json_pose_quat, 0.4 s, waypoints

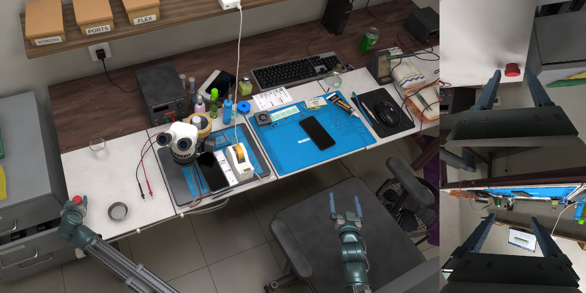R 681 4 958, 95 18 -27, -19 98 0, 80. L 364 967 860, 58 46 -67, -63 78 0, 53. Camera -30 289 2191, 52 15 -84, 33 -94 3
{"right": {"position": [0.681, 0.004, 0.958], "rotation": [0.603, -0.077, 0.792, 0.056], "gripper": 0.080}, "left": {"position": [0.364, 0.967, 0.860], "rotation": [0.382, -0.303, 0.863, 0.134], "gripper": 0.053}}

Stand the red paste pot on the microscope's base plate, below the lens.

{"left": {"position": [0.365, 0.967, 0.860], "rotation": [0.383, -0.299, 0.864, 0.134], "gripper": 0.045}}
